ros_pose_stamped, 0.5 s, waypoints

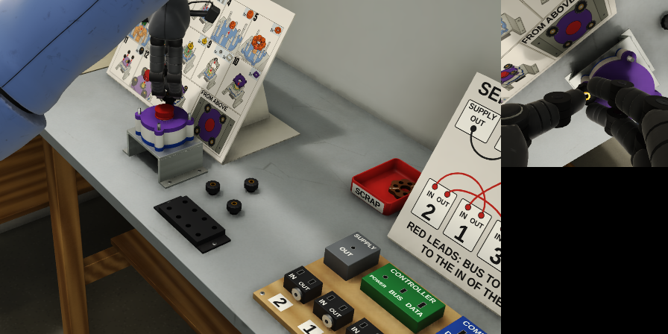R 655 5 135, 0 1 -100, -74 -68 -1, 0, tips 0 -10 174, 15 12 177, -15 13 178. Camera -159 -977 832, 60 57 -56, 71 -70 5
pose: {position: {x: 0.6552, y: 0.0053, z: 0.1347}, orientation: {x: -0.915, y: 0.403, z: -0.001, w: 0.003}}
gripper: {position: 0.0000}
thumb: {thumb_x: 0.0000, thumb_y: -0.0101, thumb_z: 0.1738}
index: {index_x: 0.0152, index_y: 0.0122, index_z: 0.1773}
middle: {middle_x: -0.0152, middle_y: 0.0127, middle_z: 0.1780}

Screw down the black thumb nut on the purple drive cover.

pose: {position: {x: 0.6562, y: 0.0031, z: 0.1324}, orientation: {x: -0.616, y: 0.788, z: 0.001, w: 0.003}}
thumb: {thumb_x: 0.0000, thumb_y: -0.0040, thumb_z: 0.1717}
index: {index_x: 0.0152, index_y: 0.0058, index_z: 0.1748}
middle: {middle_x: -0.0152, middle_y: 0.0028, middle_z: 0.1739}
